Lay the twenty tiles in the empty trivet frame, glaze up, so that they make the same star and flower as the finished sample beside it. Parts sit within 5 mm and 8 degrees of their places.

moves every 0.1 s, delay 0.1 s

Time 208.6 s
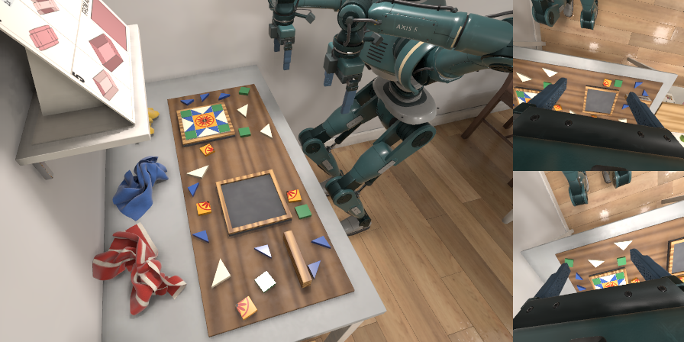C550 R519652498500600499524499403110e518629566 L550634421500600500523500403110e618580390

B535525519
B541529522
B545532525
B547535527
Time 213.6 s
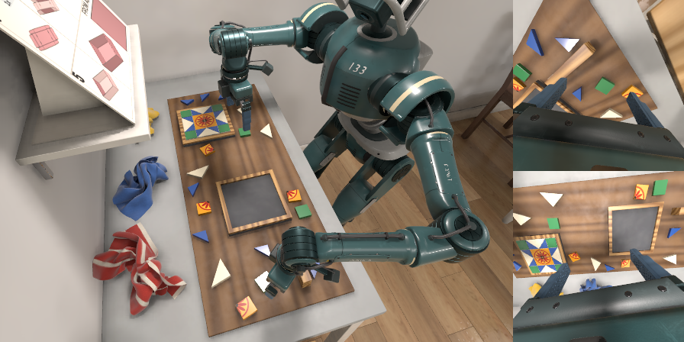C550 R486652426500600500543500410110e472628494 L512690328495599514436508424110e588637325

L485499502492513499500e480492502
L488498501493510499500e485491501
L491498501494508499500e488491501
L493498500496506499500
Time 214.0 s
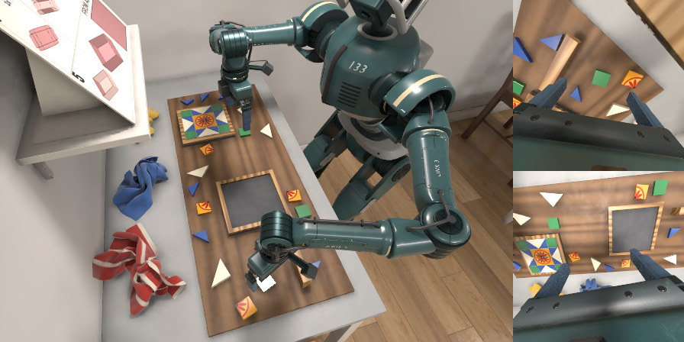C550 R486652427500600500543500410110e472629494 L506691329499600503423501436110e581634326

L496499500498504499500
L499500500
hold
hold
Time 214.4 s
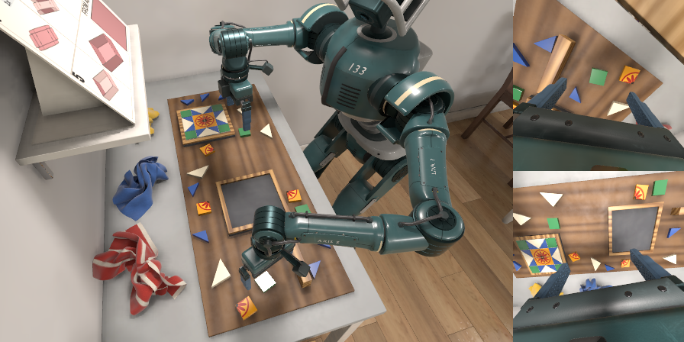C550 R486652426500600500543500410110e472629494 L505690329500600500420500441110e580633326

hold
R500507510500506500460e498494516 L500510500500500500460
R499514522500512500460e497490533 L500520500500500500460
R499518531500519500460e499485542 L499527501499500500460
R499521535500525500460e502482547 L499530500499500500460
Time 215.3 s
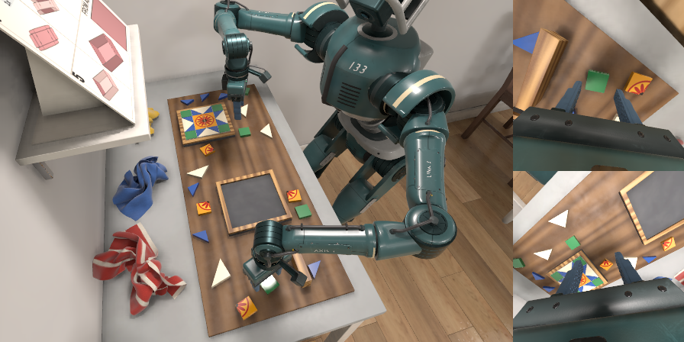C550 R485669453500600499480499402053e474625527 L504705329500600500420500440053e579638327

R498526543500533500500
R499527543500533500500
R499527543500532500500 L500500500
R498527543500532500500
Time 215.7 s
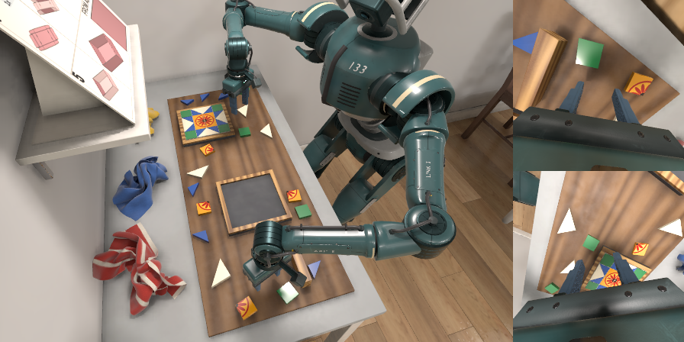C550 R484681472500600499435499424053e484630548 L504705329500600500420500440053e579638327

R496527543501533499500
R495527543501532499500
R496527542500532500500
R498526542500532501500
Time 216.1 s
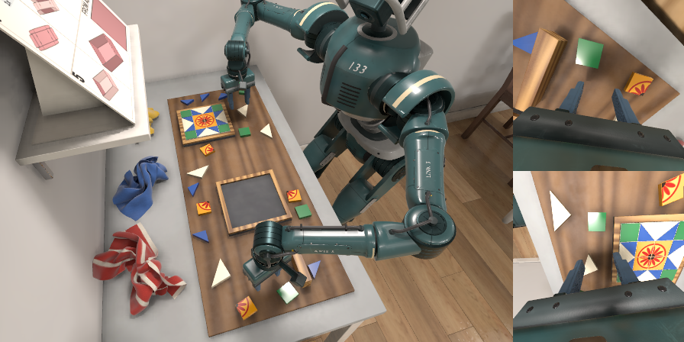C550 R482693491500600500406500465053e498632564 L504705329500600500420500440053e579638327

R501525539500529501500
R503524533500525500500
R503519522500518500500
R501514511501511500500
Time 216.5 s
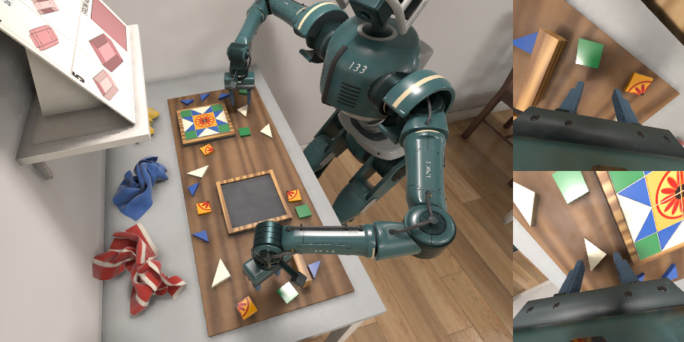C550 R483703505500600499400500503053e511630573 L504705329500600500420500440053e579638327

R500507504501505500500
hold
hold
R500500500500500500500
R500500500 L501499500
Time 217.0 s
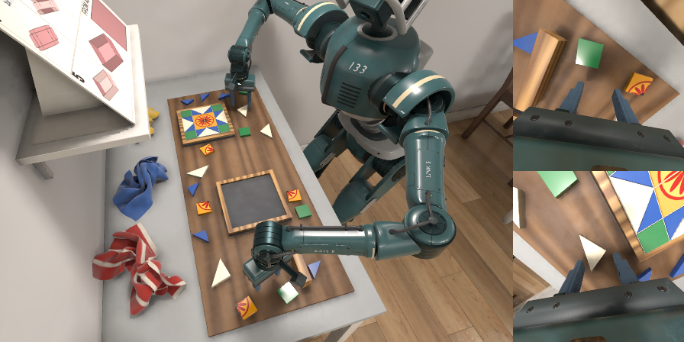C550 R483705506500600500400500508053e511630573 L504705329500600500420500440053e579638327

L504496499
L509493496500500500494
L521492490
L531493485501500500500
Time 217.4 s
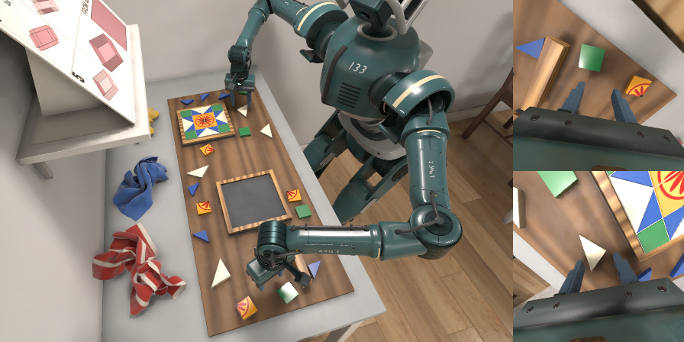C550 R483705506500600500400500508053e511630573 L509702327500600500420500440047e584637325

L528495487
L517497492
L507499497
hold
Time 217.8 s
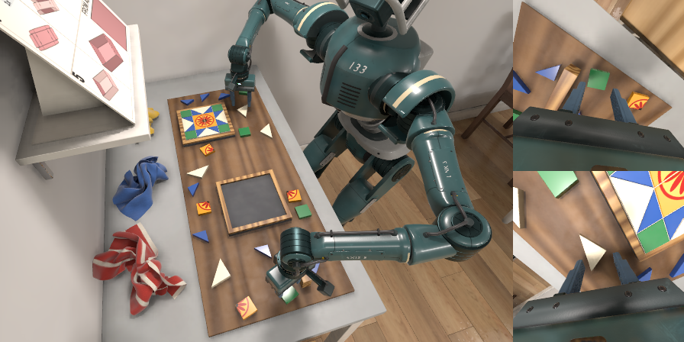C550 R483705506500600500400500508053e511630573 L518701323499600501420500440047e593635324

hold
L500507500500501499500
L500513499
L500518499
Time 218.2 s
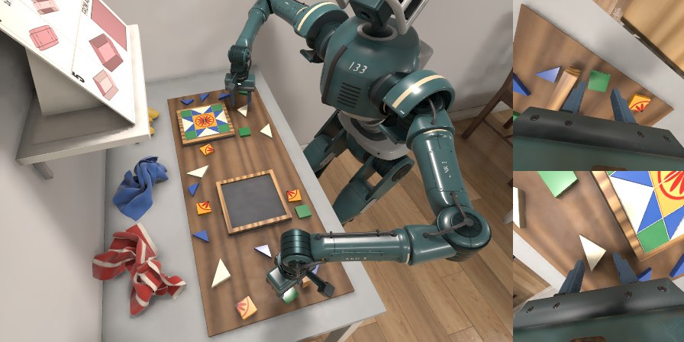C550 R483705506500600500400500508053e511630573 L518704323501600501419501441047e592636324

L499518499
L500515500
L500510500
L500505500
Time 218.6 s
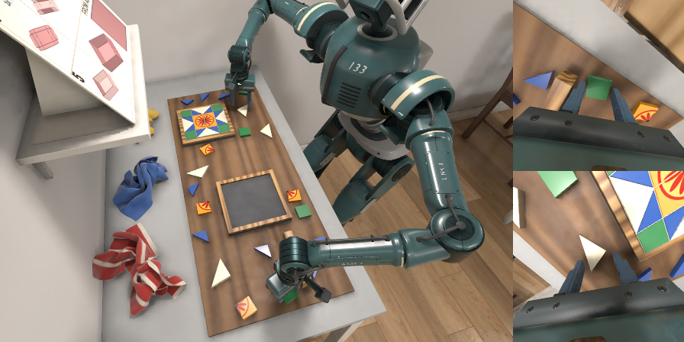C550 R483705506500600500400500508053e511630573 L518710323500600501419501441047e591639325

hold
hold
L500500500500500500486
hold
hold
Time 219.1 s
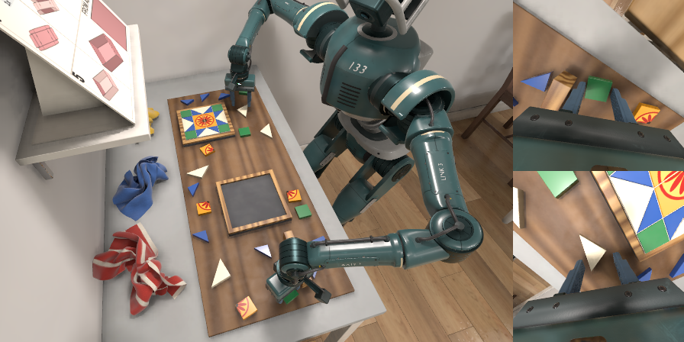C550 R483705506500600500400500508053e511630573 L518710323500600501419501441040e591639325

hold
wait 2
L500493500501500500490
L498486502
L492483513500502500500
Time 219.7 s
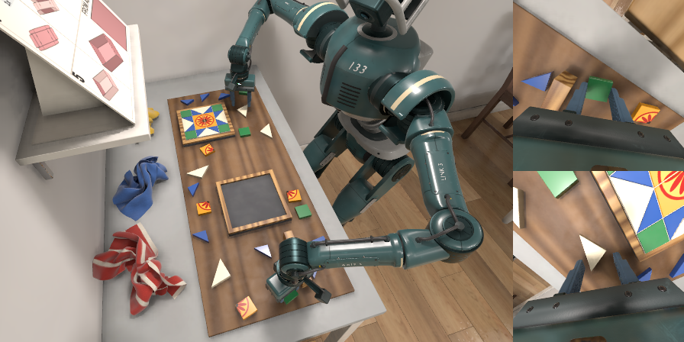C550 R483705506500600500400500508053e511630573 L518708323500600501419501441040e591638325

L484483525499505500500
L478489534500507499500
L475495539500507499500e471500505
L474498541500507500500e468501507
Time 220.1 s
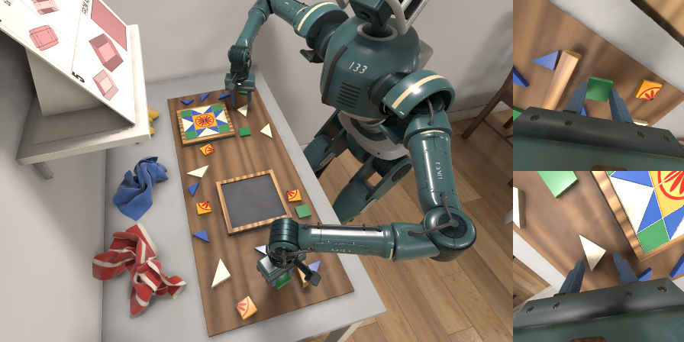C550 R483705506500600500400500508053e511630573 L510703335501600501415502447040e582638326

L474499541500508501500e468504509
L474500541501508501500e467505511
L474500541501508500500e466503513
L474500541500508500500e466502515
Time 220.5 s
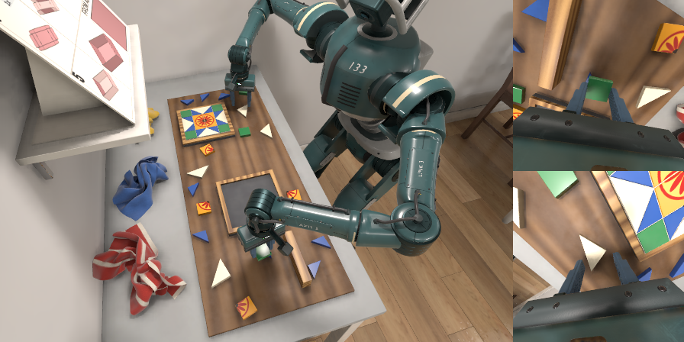C550 R483705506500600500400500508053e511630573 L498702353501600501409501458040e567639331

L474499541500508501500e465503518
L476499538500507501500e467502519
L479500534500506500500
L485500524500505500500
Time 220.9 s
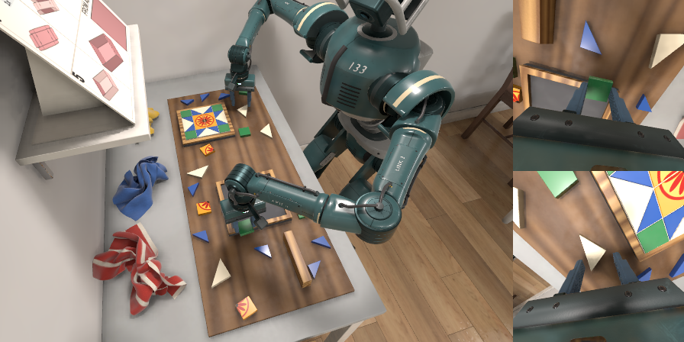C550 R483705506500600500400500508053e511630573 L487702370501600501405501468040e553640339

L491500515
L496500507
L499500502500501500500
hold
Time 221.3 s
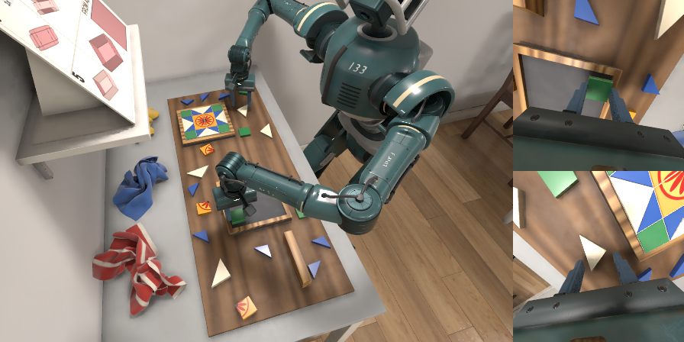C550 R483705506500600500400500508053e511630573 L484702376501600501404501472040e550640341

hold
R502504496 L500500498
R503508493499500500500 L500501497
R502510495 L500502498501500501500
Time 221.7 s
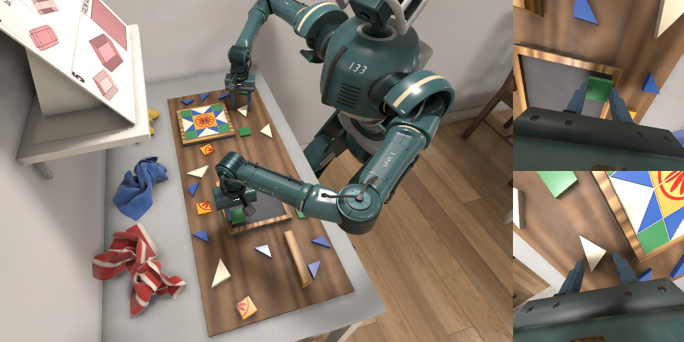C550 R483706505500600500400500508053e510631572 L484702376501600501404501473040e550640341

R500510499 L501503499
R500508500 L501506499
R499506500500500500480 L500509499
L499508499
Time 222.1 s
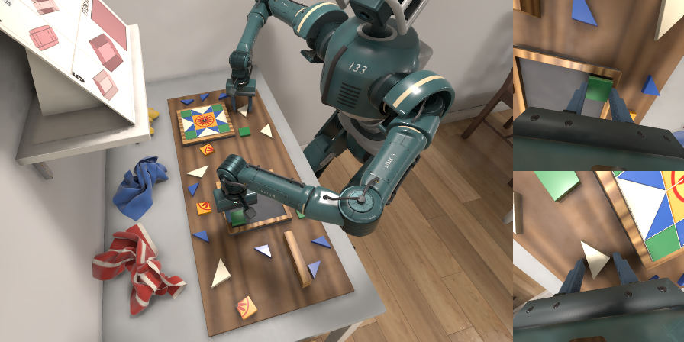C550 R484710504500600499400500508053e508632572 L484705375500600502404501473040e551642340

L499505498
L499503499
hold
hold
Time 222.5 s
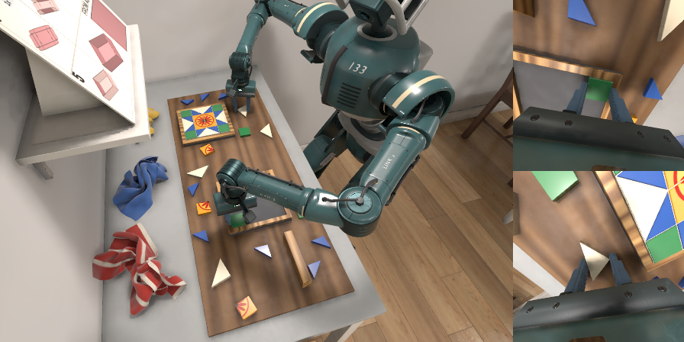C550 R483710504500600499400500508040e508632572 L484707375500600502404501473040e551643341

hold
R500500500500500500490 L500500500500500500514
L500500500500500500505
hold
hold
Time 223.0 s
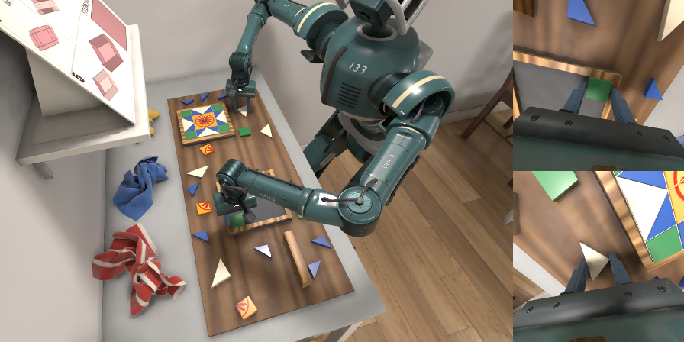C550 R483710504500600499400500508039e508632572 L484707375500600502404501473045e551643341

R500496500 L500497500
R499489500 L500490500
R498480493 L498487491500502500508
R496473482500499500500 L495491475500507500500
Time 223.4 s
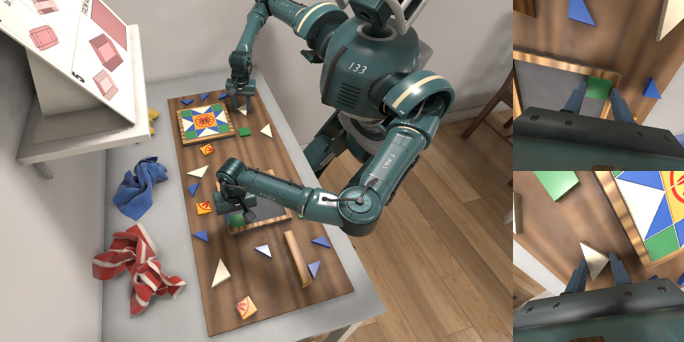C550 R483707504500600499400500508039e508631572 L484704374500600502404501473045e551641340

R498475469500497500500 L492496462500512500500
R504485457500495500500 L490498456500515500500
R510494450500495500500e458510463 L490499455500516500500
R513498448500495500500e458509457 L490500455499517500500
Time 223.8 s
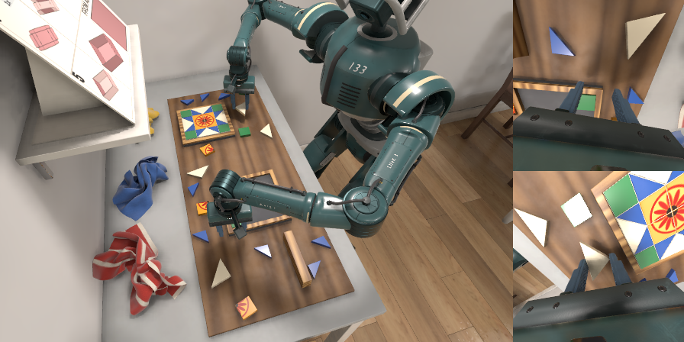C550 R484698488500600499400500502039e494635560 L480702357501600502400501492053e553640339

R515500449500495500500 L490501457499517500500
R518501450499495499500 L491503460500515500500
R519500451499495500500 L493506469500512501500
R518500450500495500500 L496508481499508501500
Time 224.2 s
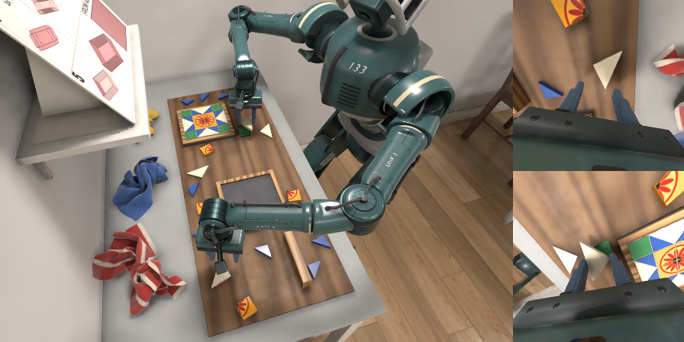C550 R492698466501600500400501495039e479640538 L476703339501600502401501515053e550640341

R516500449500495500500 L498507491499505500500
R514500449499495500500e486505443
R513499449499495500500e491503443
R513499449499495500500e496502443
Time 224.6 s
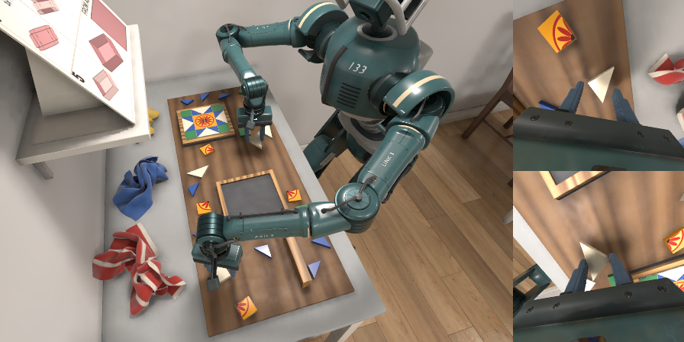C550 R499698444501600500401501487039e473643512 L475705336501600501402501521053e549640342

R513500448499495500500
R512500449500495500500
R512500449500495500500
R512500449499495500500
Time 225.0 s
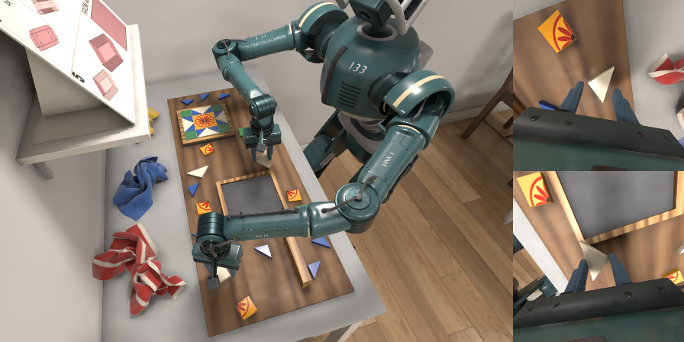C550 R505698421501600501402501479039e475644487 L475705336501600501402501521053e549640342

R511501451499495500500
R510503455499496500500
R508507466499497500500
R504509480499497500500
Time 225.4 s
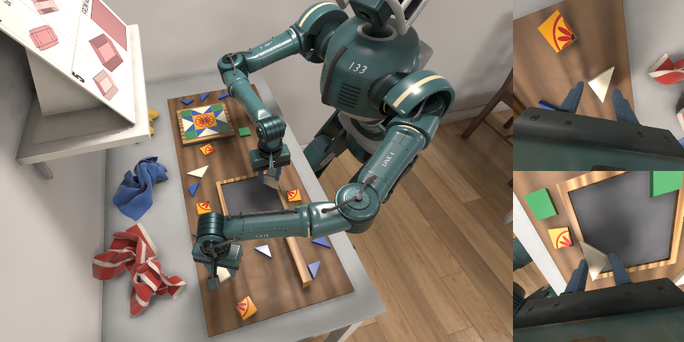C550 R510699401501600500404501473039e482644469 L475705336501600501402501521053e549640342

R501508490
hold
hold
hold
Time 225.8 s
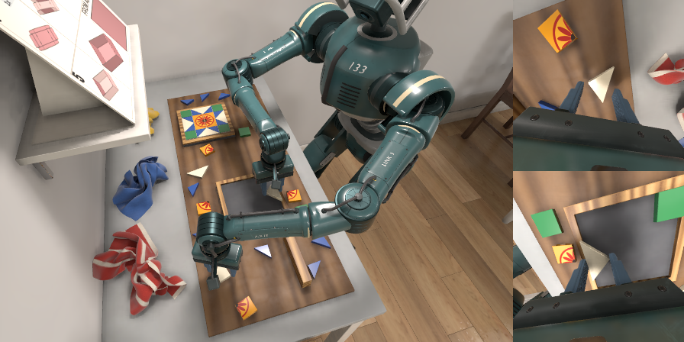C550 R511702397501600499404501471039e483645467 L475705336501600501402501521053e549640342

hold
R499500501 L500507500
R499501502 L501514500
R499503502501500501500 L500513500500500501500
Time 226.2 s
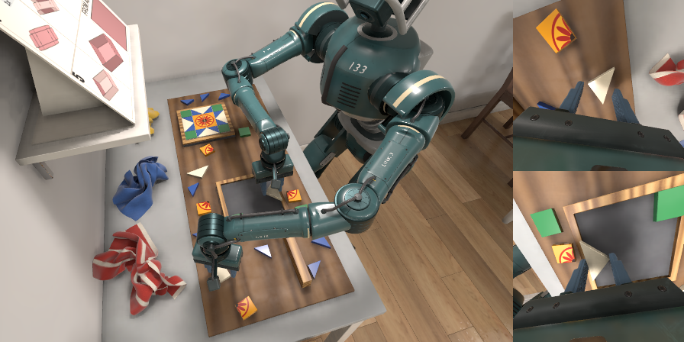C550 R511702397501600499404501471039e483645468 L475708336501600501402501521053e549642342

R499504502 L500508500500500501480
R500507501 L500504500
R500509500 L500502500
R501508500
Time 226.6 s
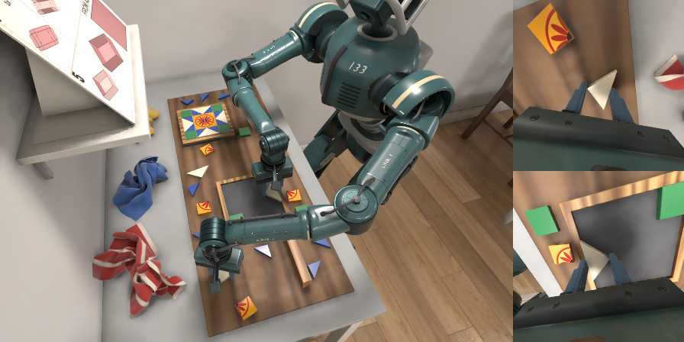C550 R511705398500600500404500471039e483646468 L475711336500600501402500521040e549643342

R501505500
R501503500
hold
L500500500500500500490
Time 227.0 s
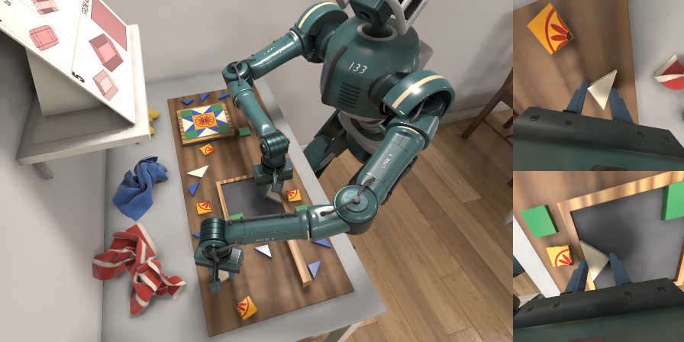C550 R511707398500600500404500471039e484647468 L475711336500600501402500521039e549643342

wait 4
R500500500500501500514
R500500500500501500505
hold
hold
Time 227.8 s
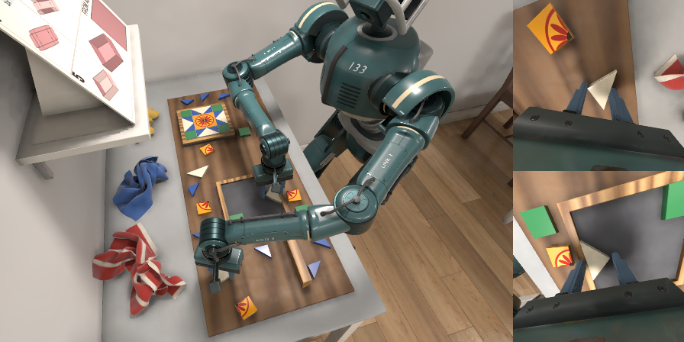C550 R511706398500600500404500472048e484647468 L475711336500600501402500521039e549643342

hold
hold
R500497500 L500497500
R500489501 L500490500e499493498
R497485510500500500509 L501484509500498500500e501490496
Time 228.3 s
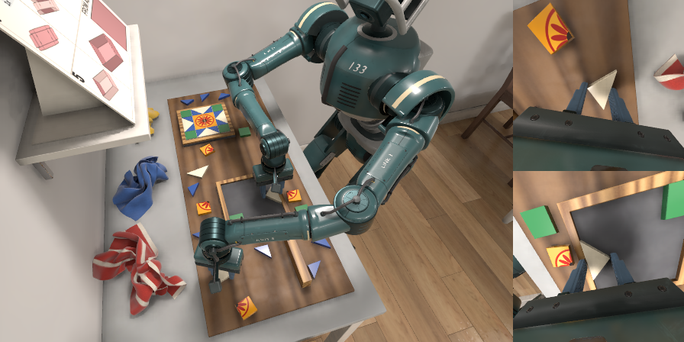C550 R511705398500600500404500472044e483646468 L475710336500600501402500521039e549642342

R492487525 L502482524500494500500e503492495
R488491539 L503486538500491500500e502494496
R486496547500501500500 L503492546500488500500
R485499550 L504497550500487499500
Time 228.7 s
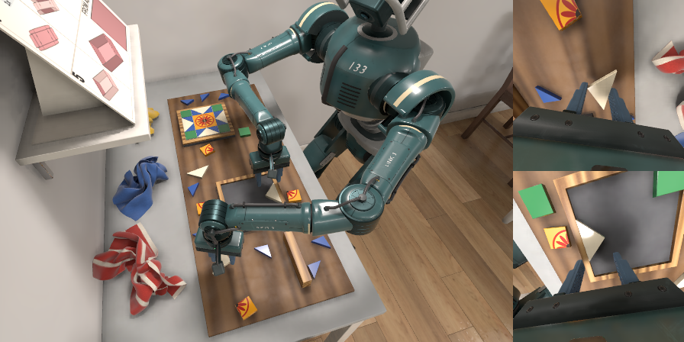C550 R507700410500600500404500472053e476644483 L476703348500600501401500511039e551639340

R485500550 L505499551500487499500
R485500550500501499500 L504499551501486500500
R485501551 L504499551501486500500e489500509
R485501551 L504500549500487499500
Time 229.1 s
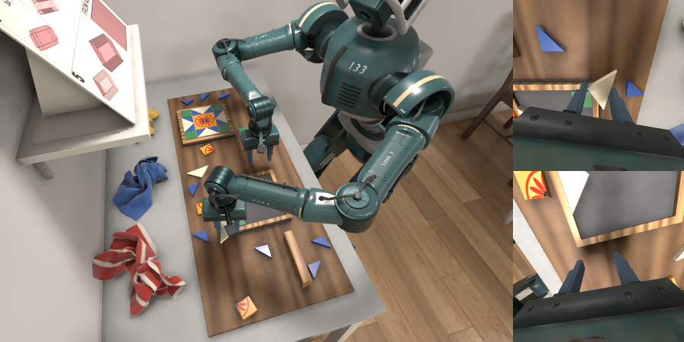C550 R500700432500600499404500474053e473643507 L478702370500600501401500490039e547640343

R484501550501501500500 L504499545500488500500
R484500550 L503499536500491500500
R485500550 L502500524501494500500
R486502548500501500500 L501500513501496500500
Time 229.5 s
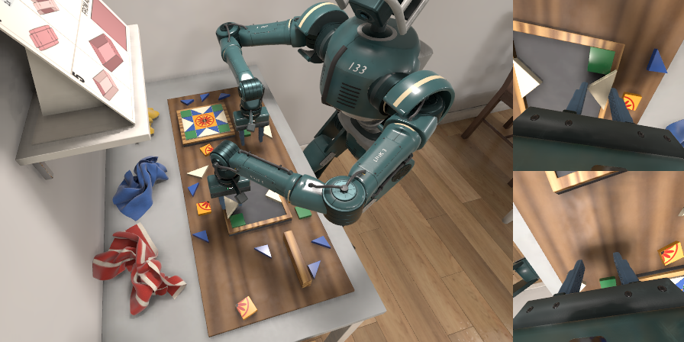C550 R493700455500600499403500475053e477641532 L480702388501600500403501475039e542641348

R487504544
R489506534
R494509520
R497508509
